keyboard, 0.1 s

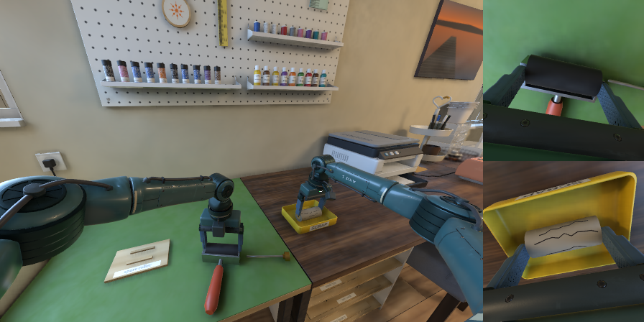R 280 423 543, -4 100 8, -95 -1 -31, 100. L -60 427 374, -1 100 0, 100 1 -8, 100. Base. Camera 1234, 0 36 93, 100 0 0

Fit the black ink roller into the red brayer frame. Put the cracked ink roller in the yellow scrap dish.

R> f1 z10 L> x10
